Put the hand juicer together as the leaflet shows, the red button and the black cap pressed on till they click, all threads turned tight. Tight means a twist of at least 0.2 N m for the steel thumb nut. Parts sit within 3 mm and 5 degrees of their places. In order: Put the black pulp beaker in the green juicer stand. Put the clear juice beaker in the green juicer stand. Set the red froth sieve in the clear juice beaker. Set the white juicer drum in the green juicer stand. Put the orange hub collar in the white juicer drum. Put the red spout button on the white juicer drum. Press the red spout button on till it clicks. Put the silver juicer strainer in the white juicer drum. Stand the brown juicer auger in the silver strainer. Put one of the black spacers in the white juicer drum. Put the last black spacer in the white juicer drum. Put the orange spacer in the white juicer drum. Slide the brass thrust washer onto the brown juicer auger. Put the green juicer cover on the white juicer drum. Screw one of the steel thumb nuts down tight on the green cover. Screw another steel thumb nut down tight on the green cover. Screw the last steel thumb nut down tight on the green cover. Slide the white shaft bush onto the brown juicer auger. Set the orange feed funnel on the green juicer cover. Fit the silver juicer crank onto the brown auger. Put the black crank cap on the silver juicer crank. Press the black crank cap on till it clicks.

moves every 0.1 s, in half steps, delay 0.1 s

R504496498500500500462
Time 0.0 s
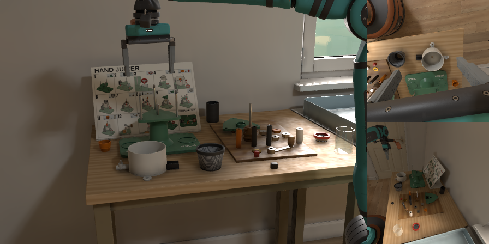C515 R478539519500600500404500473110

R506498508500496500500
R512498525500488500500
R522500556500472500500
R534500590500456500500
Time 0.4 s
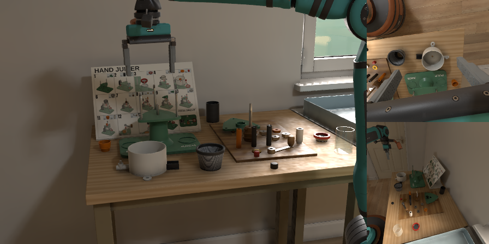C515 R479539521500600500405500470110

R545502618501444502500
R550502633501436502500
R553502641501434502500
R554502643502432499500
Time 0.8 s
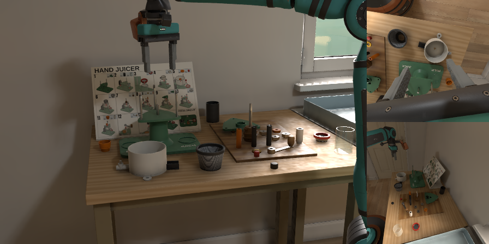C515 R485540539500600499418500443072

R555504644502432499500
R555504644502430499500
R553504645500430500500
R553504645500430500500
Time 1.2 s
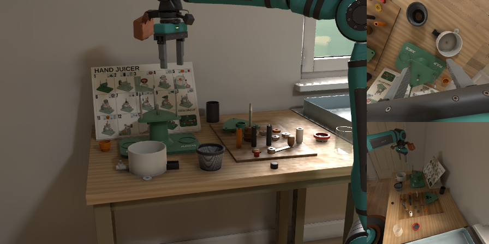C515 R493541562500600500445500416072

R553502645501430502500
R555502644503432501500
R554504643503432501500
R554502643502432499500
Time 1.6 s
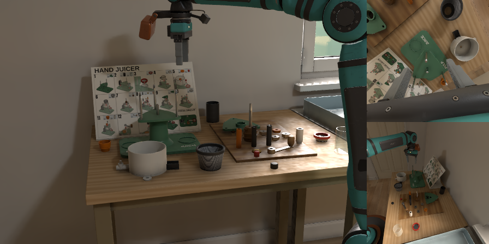C515 R501542586500600499480499402072

R552504643502430499500
R553502645502430499500
R553504645502430499500
R555504644500430500500
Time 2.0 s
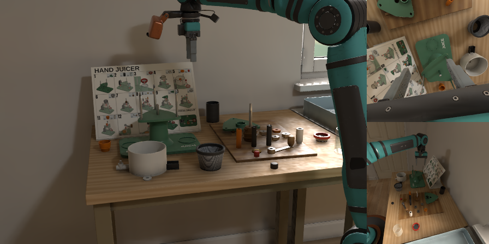C515 R509543609500600500519500402072

R554504643500430500500
R554504643500432500500
R554504643502432499500
R555504644502432499500
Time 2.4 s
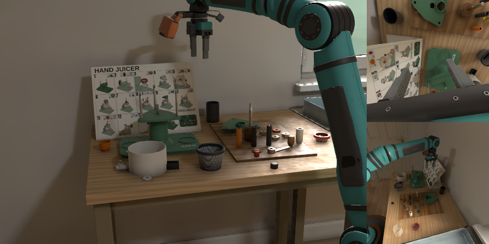C515 R518544635500600500558500418072

R555504644502430499500
R555504644502430499500
R552522637502434499500
R547548624500440500500
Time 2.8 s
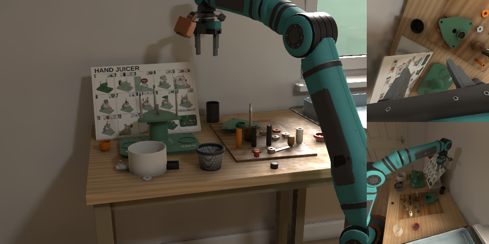C515 R525545655500600500582500442072

R537582597500452500500
R527612567500468500500
R515634537502482499500
R508644516
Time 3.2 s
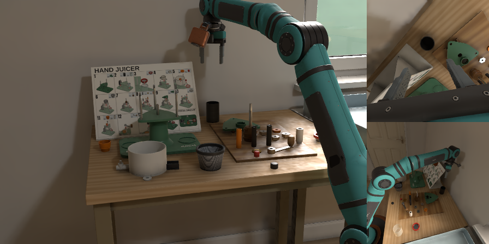C515 R531558670499600499594500465072

R504648505
R502646499
R503626496500500500500
R503598496
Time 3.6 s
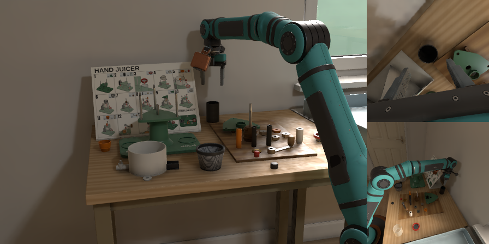C515 R531582672500600500594500467072

R503562496
hold
R502512499
hold
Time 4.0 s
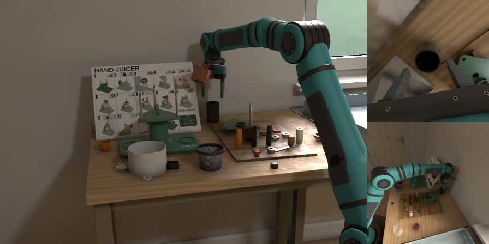C515 R532593672500600500594500467072

R502498499
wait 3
R503494496
hold
hold
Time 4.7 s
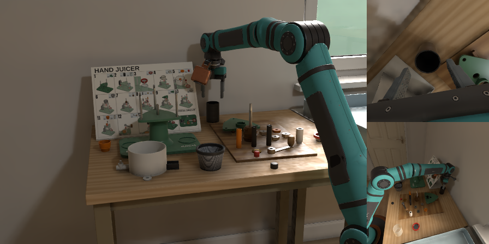C515 R532593672500600500594500467072

hold
R502496499
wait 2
R502508499
R502522499
R502540499
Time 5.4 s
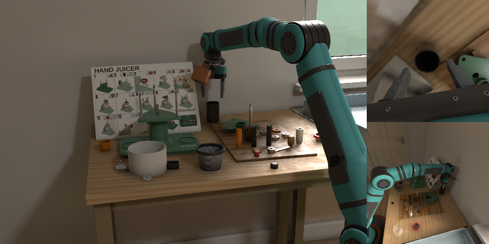C515 R532593671500600500594500467072

R502552499
R500548500
R500536500
R502522499
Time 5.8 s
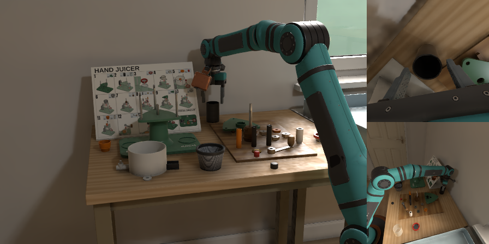C515 R532601672500600500594500467072

hold
hold
R502498499
R502496499500500500477
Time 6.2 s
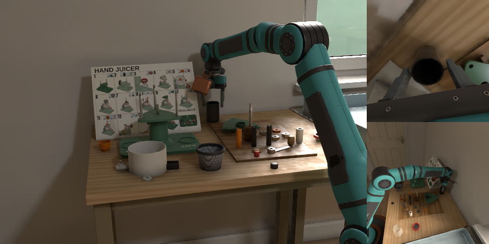C515 R532603672500600500594500467072

hold
hold
hold
R502494499
R502480499500500500492
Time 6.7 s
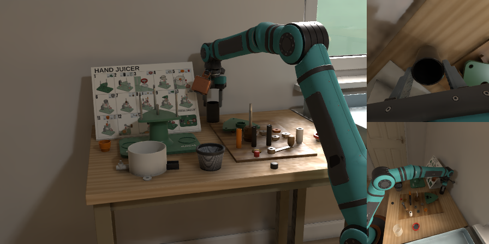C515 R532603672500600500594500467057

R502458499
R501420497
R501386497
R501362497
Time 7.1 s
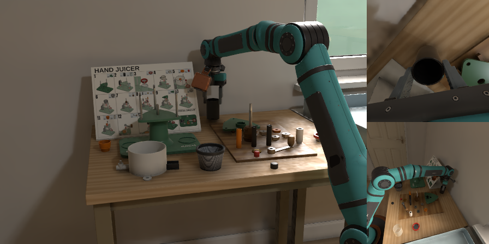C515 R532598672500600500594500467057

R502350499
R502346499
R501344497
R496346491500504500500
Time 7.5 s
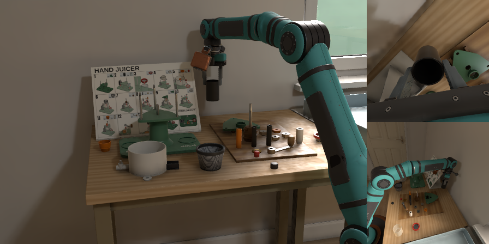C515 R532576672500600500594500467057

R486348480500506500500
R467362463500514500500
R446376442500520500500
R426400422500528500500
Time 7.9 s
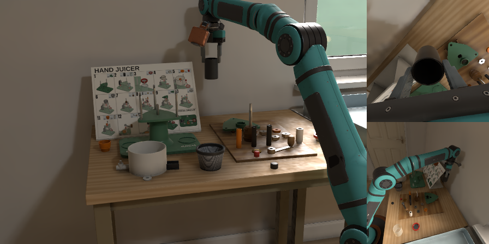C515 R530552670500600500593500464057

R412422407500532500500
R405442397500536500500
R400456392500538500500
R398466391501540502500
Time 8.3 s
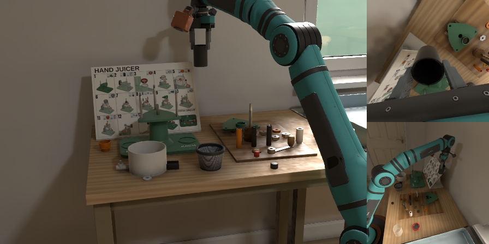C515 R517538657500600500586500449057

R397474389501540502500
R397484389501540502500
R394494389499538503500
R395506390498538501500
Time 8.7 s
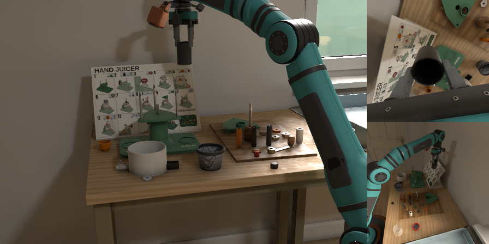C515 R498534637501600500571500429057

R397512389498538501500
R399524389500540500500
R400532390501540502500
R400540392501538502500
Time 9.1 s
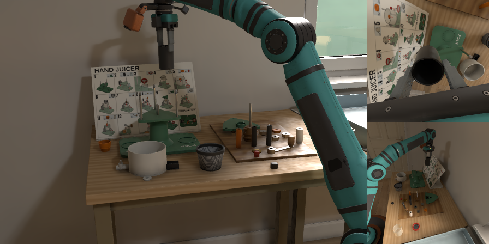C515 R483536622501600500556499417057

R402548396501538502500
R406556399499536503500
R409564401498536501500
R415580410499532503500
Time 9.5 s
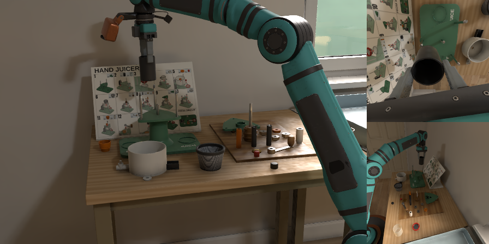C515 R467544606501600500537500407057

R427598420500528500500
R445618440501520502500
R465630459500514500500
R482638475
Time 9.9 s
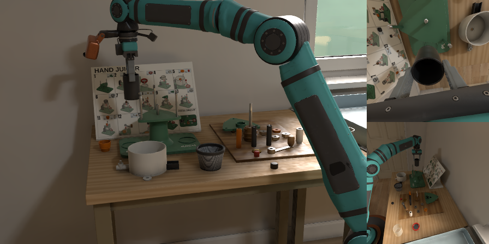C515 R453562592501600500521500402057

R494638487
R499616494
R503584496
R504548498
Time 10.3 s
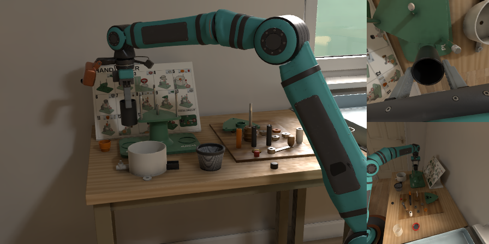C515 R451581590501600500518500402057

hold
hold
R502498499
hold
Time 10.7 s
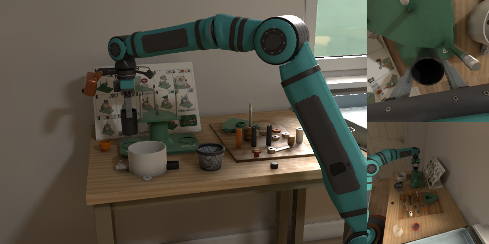C515 R451587590501600500518500402057

hold
R502510499
R500526500
R500548500
R500558500
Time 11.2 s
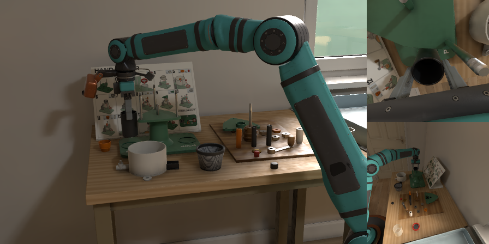C515 R451590590501600500518500402057

R502550499
R504536498
R502520499501500502500
R502512499
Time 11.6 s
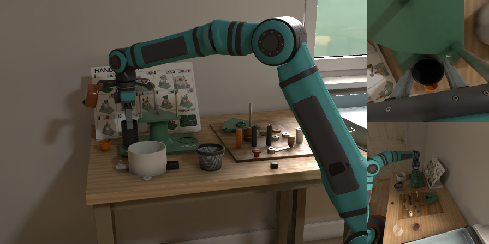C515 R451598590501600500518500402057

R502506499
hold
hold
R502500499500500500510
hold
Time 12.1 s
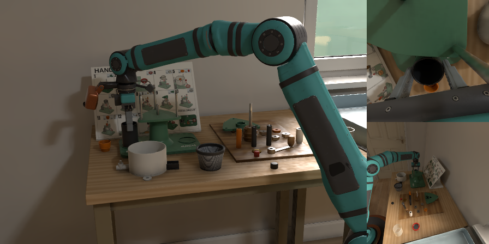C515 R451599590500600500518500402057

hold
hold
R504492498
R504478498
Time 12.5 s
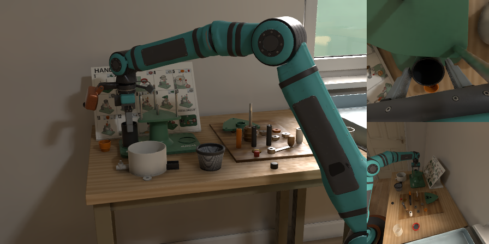C515 R451600590500600500518500402067

R502458499
R502422499
R502388499
R504362498
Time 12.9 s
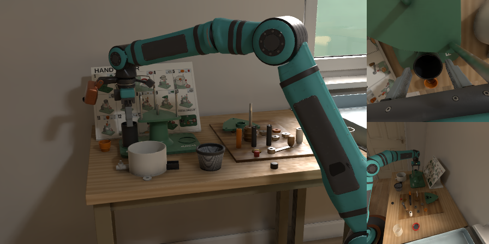C515 R451593590500600500518500402067

R507350497500502500500
R522352496500508500500
R545364492500518500505
R581400488500532500500
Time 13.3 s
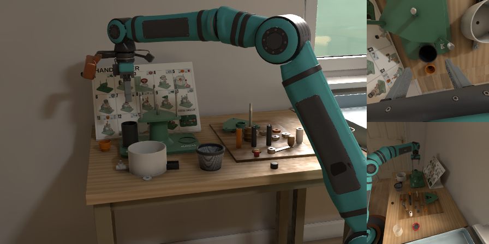C515 R454568590500600500515500401068

R615438486500544500500
R638476483500552500500
R648500481500556500500
R650514480500558500500
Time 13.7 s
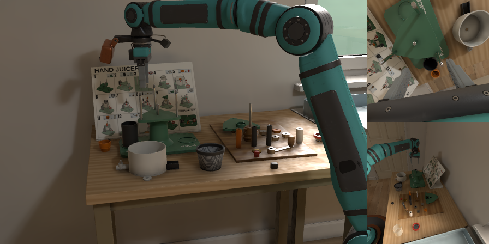C515 R470561588500600500493500400072

R652520479500560500500
R652522479500560500500
R652522479500560500500
R652522479502558499500
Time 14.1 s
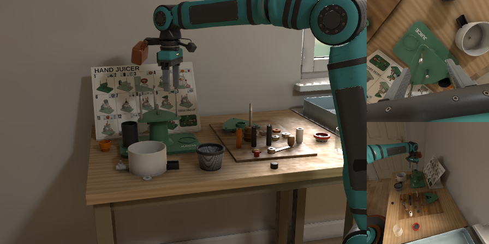C515 R493564585500600500461499408072

R653522481501558497500
R653520481501558497500
R653520481500558500500
R652520479500558500500
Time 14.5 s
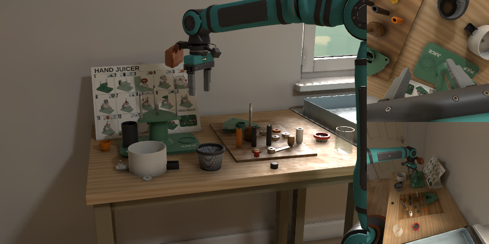C515 R517568582500600500433500425072

R652522479500558500500
R652522479499558498500
R652522479501558497500
R653522481501560497500
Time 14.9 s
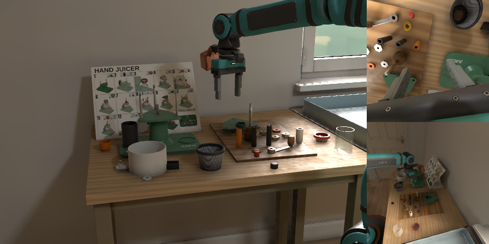C515 R544573579499600499411499454072

R653520481502560499500
R653522481502560499500
R652522479500558500500
R652522479499558498500
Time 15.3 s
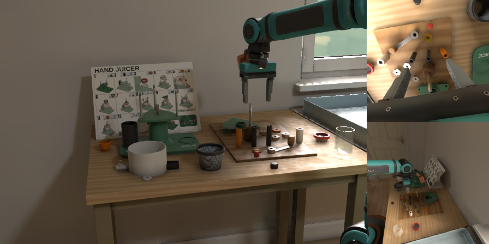C515 R565576576499600500402499482072

R650520480499558498500
R651520482501558497500
R651520482501558497500
R653522481501558497500
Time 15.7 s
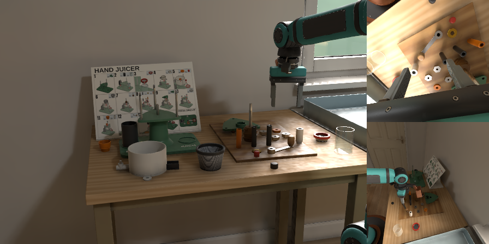C515 R589580573499600500401499514072

R653522481501558497500
R653522481501558497500
R650522480501558497500
R646526482499558498500
